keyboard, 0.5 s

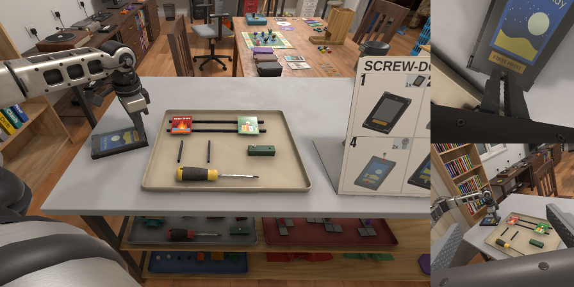R 277 -9 133, -66 15 74, 75 5 66, 110. L -223 395 491, -1 100 0, -56 0 83, 7. Base. Head 34 43. Camera 431, 0 68 73, 100 0 0

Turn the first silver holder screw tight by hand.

L> e50 x7
